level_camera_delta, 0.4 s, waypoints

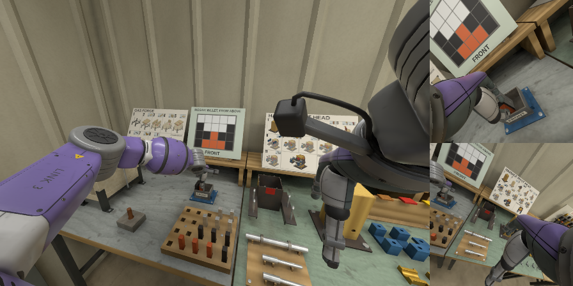R 163 178 162, 0 100 0, 49 0 87, 96, tips 15 -12 123, 21 106 124, 4 106 125, -13 107 122. L -61 427 590, -11 99 9, -16 7 -98, 10, tips 18 -30 124, 17 -64 125, 7 -45 63, -10 -43 56. Base. Camera 1280, 0 34 94, 100 0 0

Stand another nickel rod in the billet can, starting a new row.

R500500500t500500500 L522485343495505489502t498503500i499498500m499503510r500502510
